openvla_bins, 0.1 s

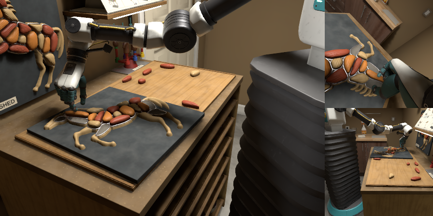R -271 -10 878, 2 84 55, -31 52 -79, 15, tips 15 24 124, 15 67 124, 6 43 74, -10 40 66, -22 39 60. Base. Camera 471, -1 -88 -47

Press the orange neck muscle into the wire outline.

128 123 126 128 128 128 45 128 128 128 128 128 128 128 128 128 128 128 128 128 128 128 128 128 128
